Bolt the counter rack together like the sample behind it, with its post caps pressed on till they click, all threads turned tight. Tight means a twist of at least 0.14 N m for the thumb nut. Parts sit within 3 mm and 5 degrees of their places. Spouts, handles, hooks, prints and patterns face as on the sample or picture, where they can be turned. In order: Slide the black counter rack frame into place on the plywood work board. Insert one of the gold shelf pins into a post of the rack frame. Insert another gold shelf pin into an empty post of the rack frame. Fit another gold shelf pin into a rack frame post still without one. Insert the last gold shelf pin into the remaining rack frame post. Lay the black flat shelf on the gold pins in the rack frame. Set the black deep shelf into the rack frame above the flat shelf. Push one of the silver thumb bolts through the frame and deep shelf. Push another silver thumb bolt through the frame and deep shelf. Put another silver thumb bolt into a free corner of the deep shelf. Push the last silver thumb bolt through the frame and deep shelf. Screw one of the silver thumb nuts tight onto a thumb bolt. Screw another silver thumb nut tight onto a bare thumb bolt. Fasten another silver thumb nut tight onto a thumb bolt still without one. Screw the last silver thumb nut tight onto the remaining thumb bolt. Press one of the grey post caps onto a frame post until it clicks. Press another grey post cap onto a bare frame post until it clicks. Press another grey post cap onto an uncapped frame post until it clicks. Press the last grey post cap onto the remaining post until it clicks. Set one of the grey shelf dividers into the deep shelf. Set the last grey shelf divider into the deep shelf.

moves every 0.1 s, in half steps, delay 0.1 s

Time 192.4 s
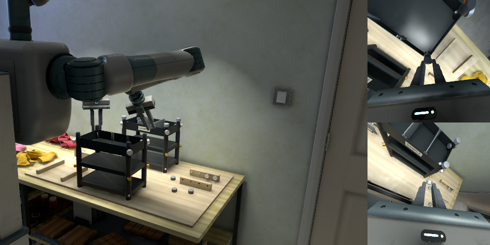C515 R461610631530585544595469495019e504520555 L393624639500600500408500460023e309562629

R342478465501470504500
R342502467501470504500e435508553
R344532470503468506500e429528556
R350556476503468506500e426548556
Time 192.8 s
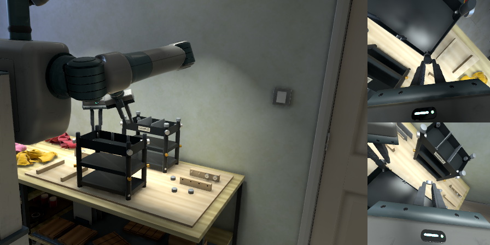C515 R434605625520585548595471512019e494517563 L393624639500600500408500460023e309562629

R362576484504468504500e432570550
R378584496505468506500e435580542
R409572506505472503500e452568530
R438552512505478503500e468546518
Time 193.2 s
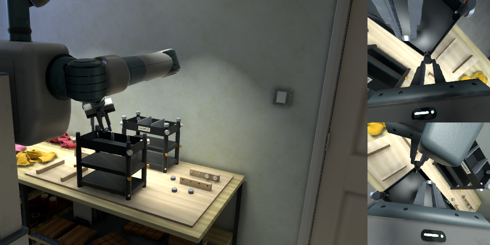C515 R407619622506585553591473532019e478530573 L393624639500600500408500460023e309563629

R467526508e485524508
Re499514501
R499500499
hold
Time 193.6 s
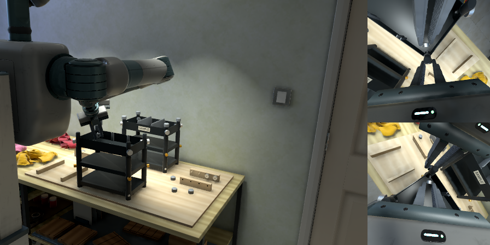C515 R400624623501584555589474538019e476533574 L393624639500600500408500460023e309563629

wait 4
R503498497
hold
hold
hold
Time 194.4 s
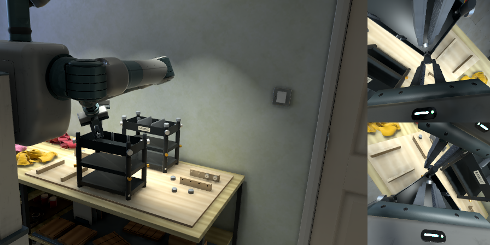C515 R401624624501584555589474538019e476533574 L393624639500600500408500460023e309563629

R499496499501498501500
R496492501
R493492507
R492494512
R494498514
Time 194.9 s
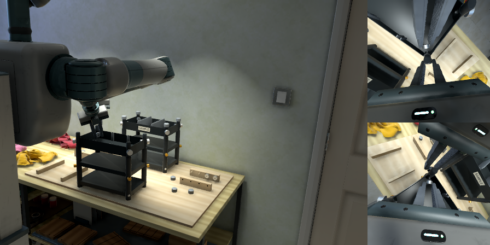C515 R400623625500583555589474539019e476533574 L393624639500600500408500460023e309563629

R495498512
R497498508501500501500
hold
hold
